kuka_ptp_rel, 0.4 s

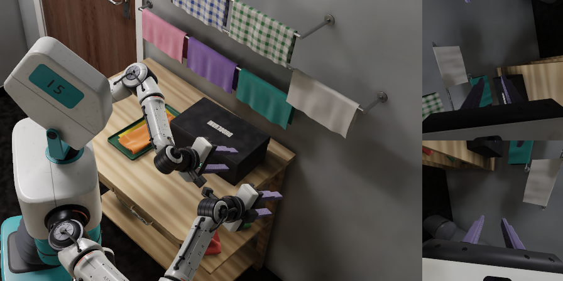R joints 104 66 -87 113 70 -50 -53, 607 -227 280, 81 31 -50, 47 18 87, 50. L joints 120 -7 -99 88 65 -102 21, 540 -35 281, 81 31 -50, -47 -18 -86, 50. Torso joints 281. Base. Camera 82 -1103 1480, 25 67 -70, 96 -29 7

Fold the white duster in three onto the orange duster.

R: PTP_REL {A1 0.02, A2 0.25, A3 0.07, A4 0.23, A5 0.06, A6 0.01, A7 -0.01}
L: PTP_REL {A1 0.07, A2 -0.17, A3 0.04, A4 -0.06, A5 0.05, A6 -0.11, A7 0.03}
SET_base({forward 83.3, left 6.1, turn_left 8.17})
